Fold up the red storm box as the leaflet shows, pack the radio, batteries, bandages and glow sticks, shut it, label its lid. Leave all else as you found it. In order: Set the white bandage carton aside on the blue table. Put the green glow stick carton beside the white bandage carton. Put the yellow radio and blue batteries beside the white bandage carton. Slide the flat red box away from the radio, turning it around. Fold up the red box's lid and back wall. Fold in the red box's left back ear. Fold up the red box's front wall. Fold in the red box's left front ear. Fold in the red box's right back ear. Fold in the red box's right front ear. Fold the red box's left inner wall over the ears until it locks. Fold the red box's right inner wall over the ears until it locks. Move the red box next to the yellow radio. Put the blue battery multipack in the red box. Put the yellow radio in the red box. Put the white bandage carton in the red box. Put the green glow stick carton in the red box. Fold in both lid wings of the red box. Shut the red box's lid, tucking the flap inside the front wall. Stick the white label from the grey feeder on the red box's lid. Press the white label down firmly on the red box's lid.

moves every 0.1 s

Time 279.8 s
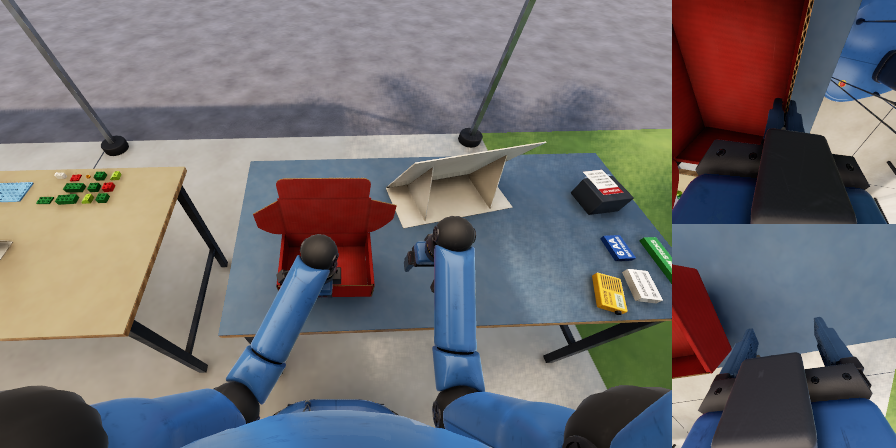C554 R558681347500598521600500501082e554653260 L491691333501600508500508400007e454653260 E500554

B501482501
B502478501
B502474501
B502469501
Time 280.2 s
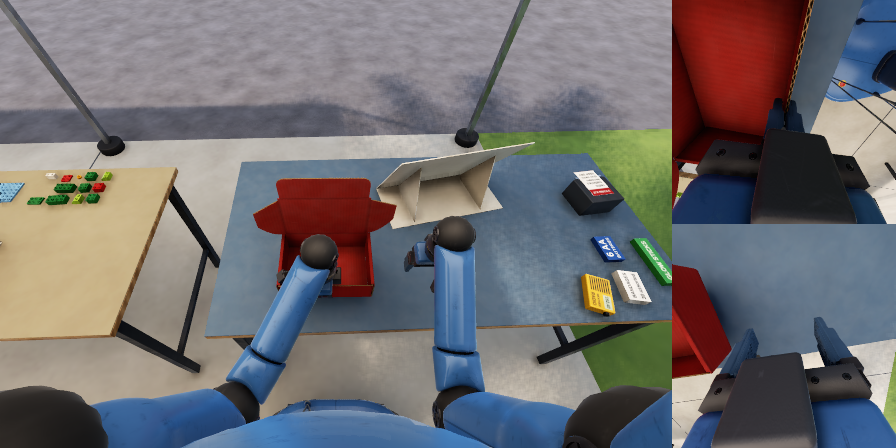C554 R558682347500598521600500501082e552653259 L491691333500600508500508400007e452653260 E500554

B503465501
B503461501
B503457501
B504453501
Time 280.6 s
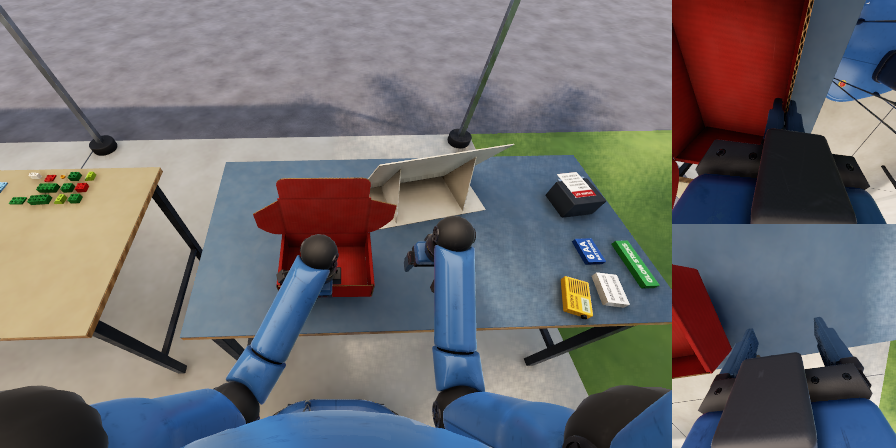C554 R558682347500598521600500501082e552653259 L491691333500600508500508400007e452653260 E500554

B504450501
B504447502
B505444502
L500499499501500500500 B505442502
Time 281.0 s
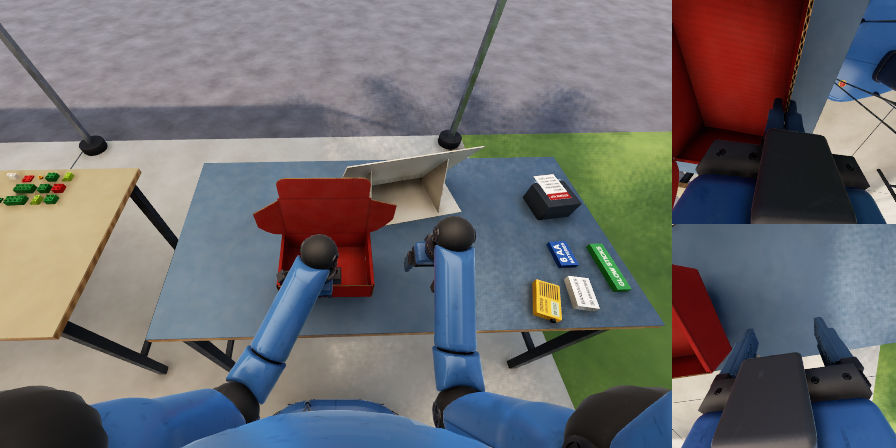C554 R558682347500598521600500501082e551653259 L491691333500600508500508400007e451653260 E500554

B505440502
B505438502
B505437502
B505436502
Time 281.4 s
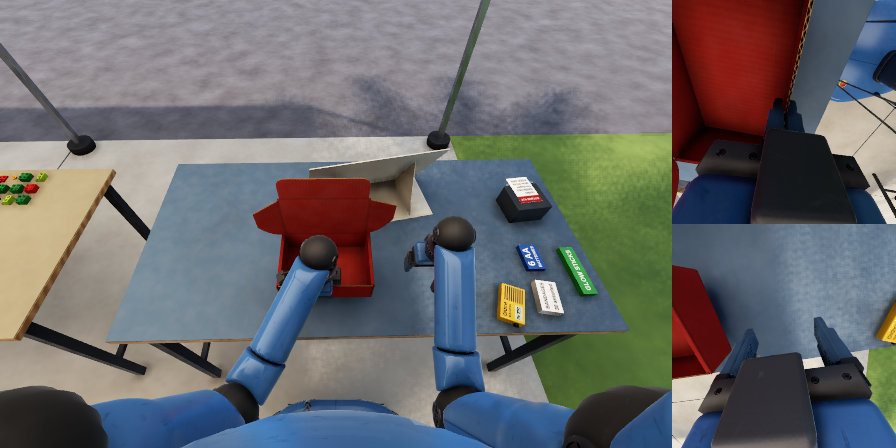C554 R558682347500598521600500501082e550653259 L491691333500600509500509400007e450653259 E500554

B505436502
B505435502
B505435502
B505436502
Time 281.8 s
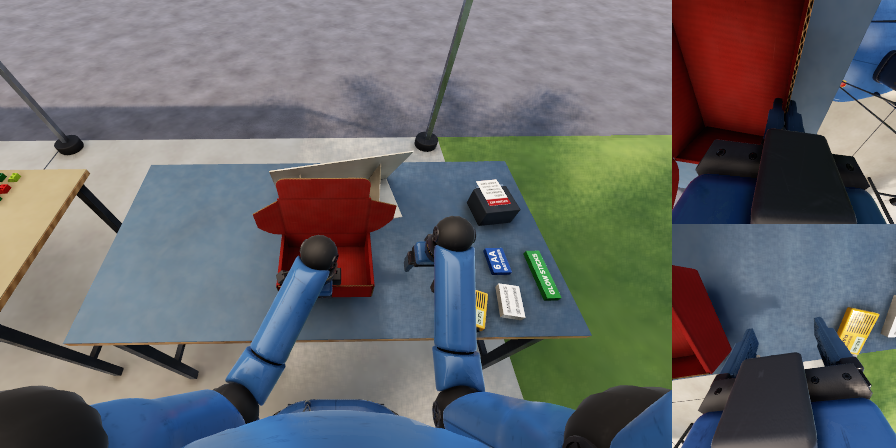C554 R558682347500598521600500501082e550653259 L491691333500600509500509400007e450653259 E500554

B505438501
B505439501
B505441502
B504443502
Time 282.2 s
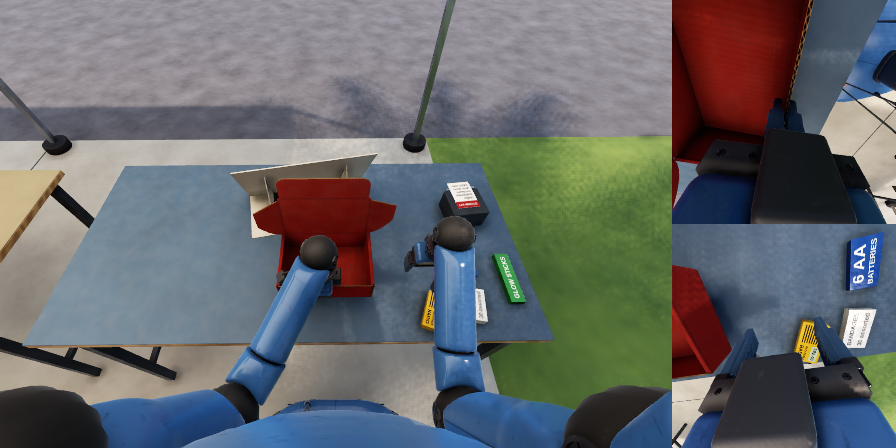C554 R558682347500598521600500501082e550653259 L491691333500600509500509400007e450653260 E500554

B504445502
L500499500 B504448502
B504451501
B504454501
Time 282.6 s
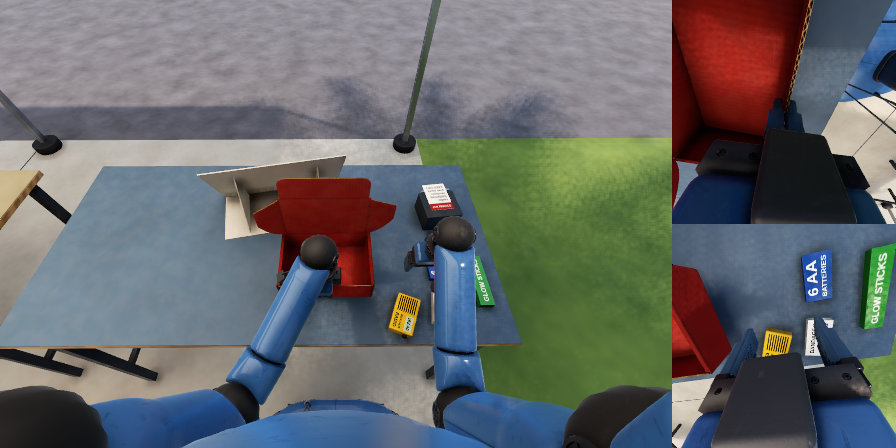C554 R558682347500598521600500501082e551653259 L491691333500600509500509400007e451653260 E500554

B504458501
B503462501
B502466501
B502470501
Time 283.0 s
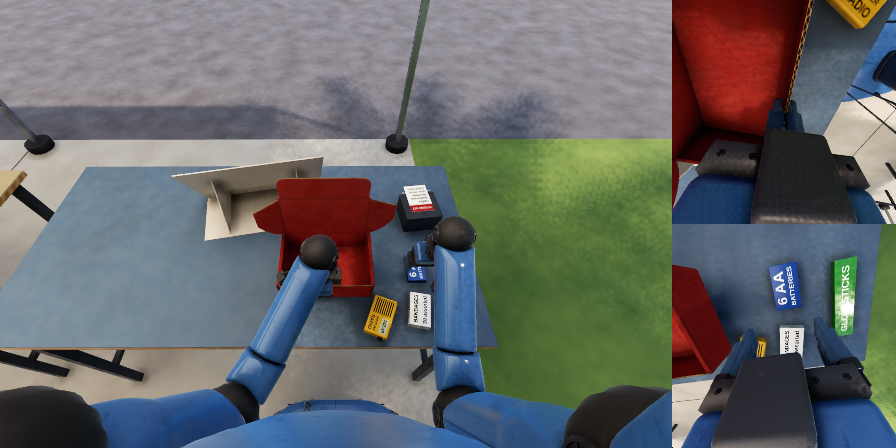C554 R558682347500598521600500501082e552653259 L491691333500600509500509400007e452653260 E500554

B502475501
B502479501
B501484501
B501489500
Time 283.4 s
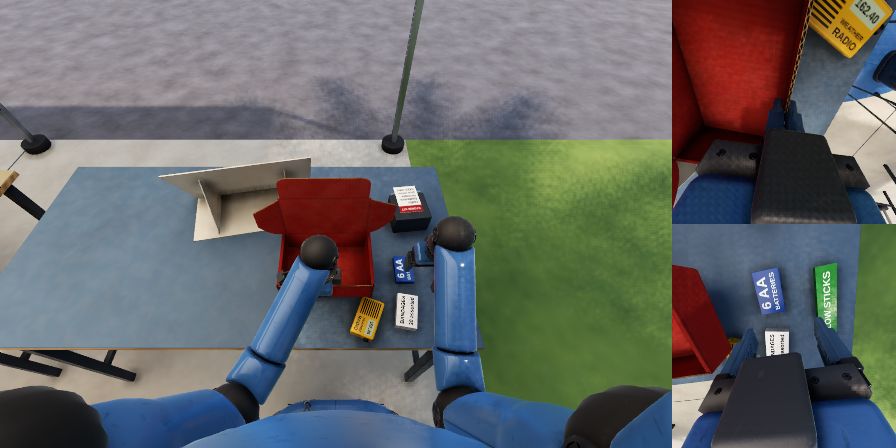C554 R558682347500598521600500501082e553653259 L490691333500600509500509400007e453653260 E500554

B501494500
hold
hold
hold
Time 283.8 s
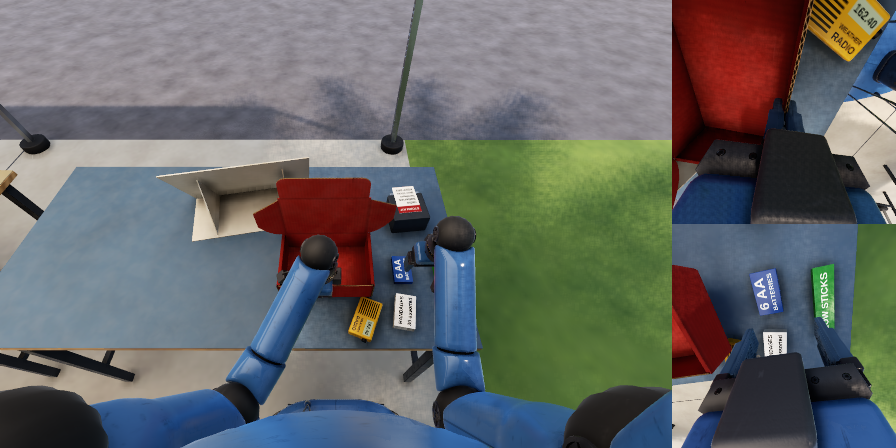C554 R558682347500598521600500501082e554653259 L491691333500600509500509400007e454653260 E500554

hold
hold
hold
R497509504 L507504512
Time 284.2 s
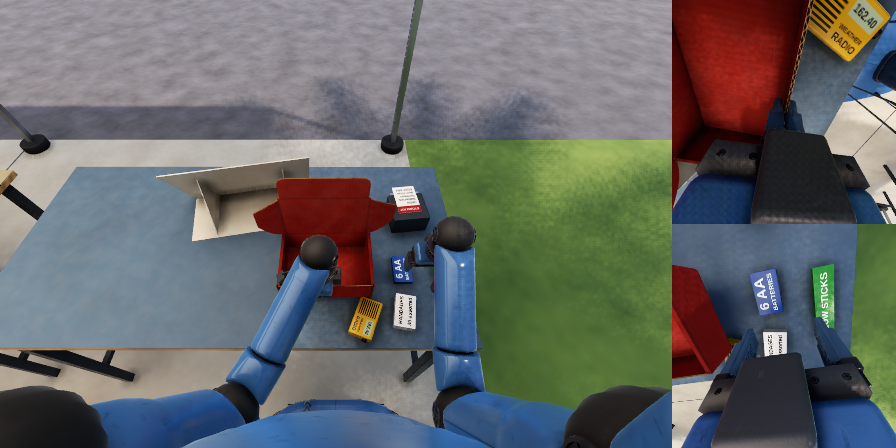C554 R558682347500598522600500501082e554653260 L491691334500600509500509400007e454653260 E500554

R492518508 L513508524500500500500
R491522510 L515510528
R491522510 L513513526500500500500
R491521510 L509517518499500500500
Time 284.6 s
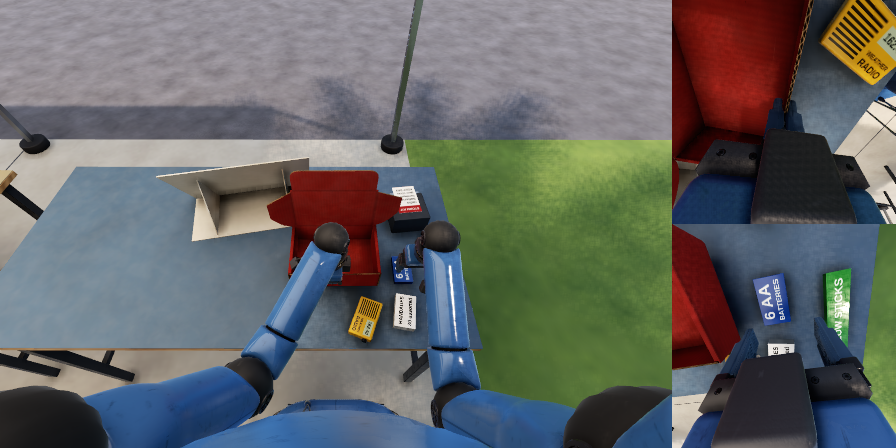C554 R554692351500598521600500500082e553653260 L497697345500600507500507400007e459650269 E500554

R491520509500500500500 L504519510499500500500
R492519508 L501516504499500500500
R493517507 L500510501499500500500
R495510505 L500504501
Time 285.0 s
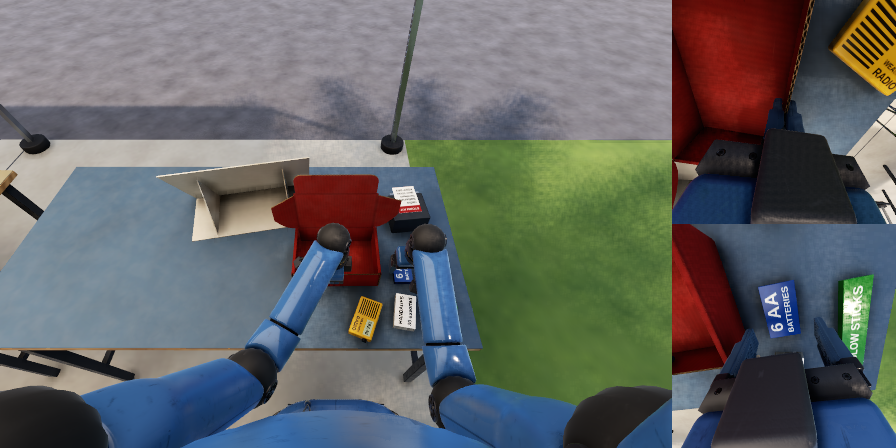C554 R551700355500598521600500500082e553653263 L498703347500600505500505400007e461648274 E500554

hold
R500500500 L500502500
hold
R500501501 L500502500499500500521
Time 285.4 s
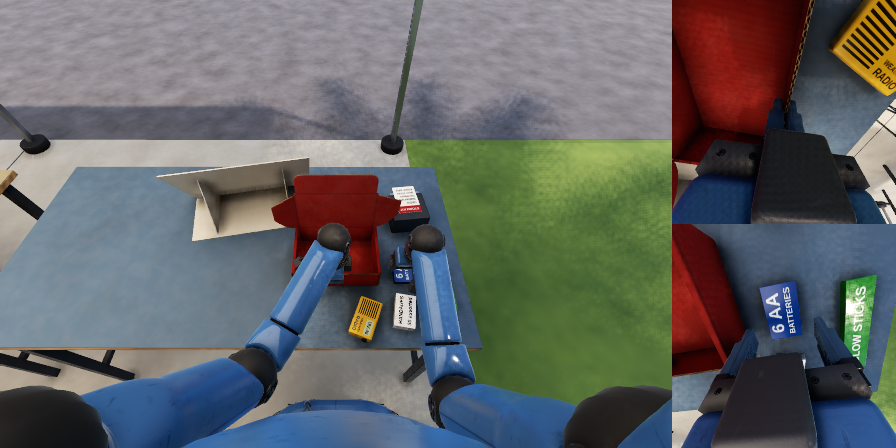C554 R550700355500598521600500500082e553653263 L498703347500600505500505400007e461648274 E500554

R500509505
R500518508 L500500500
R500520509 L501491500
R500518508 L502477499
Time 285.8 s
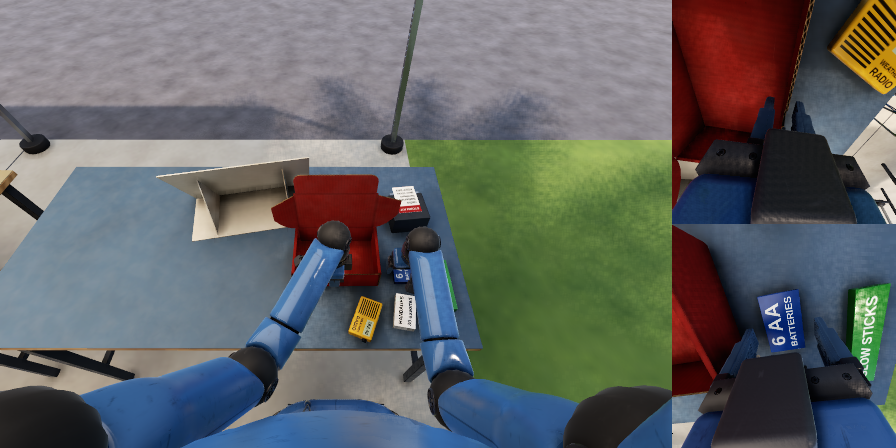C554 R550708358500598521600500500082e552652265 L498700347500600504500504400028e461648274 E500554

R500515506 L501463499
R500511504 L500457499501500500500
R500506502 L500471499
hold
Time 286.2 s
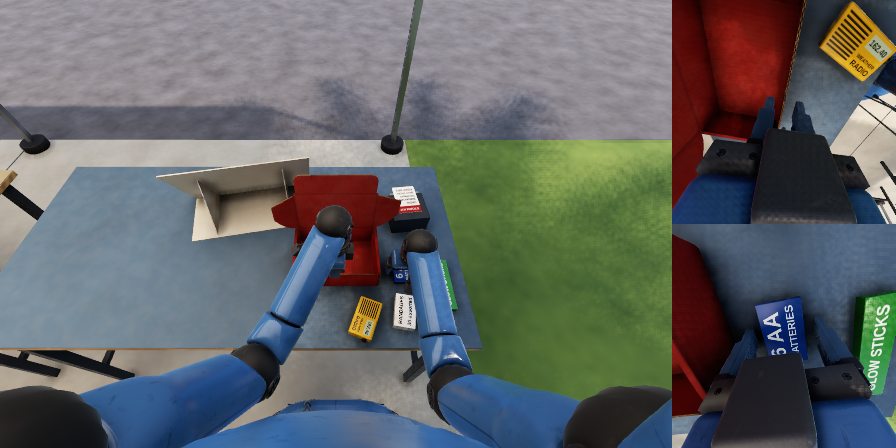C554 R550712360500598521600500500082e552652268 L498686347500600505500505400028e462647275 E500554

L500500500
hold
R500499499500500500470 L497499500501499499500
L480497499502497494500
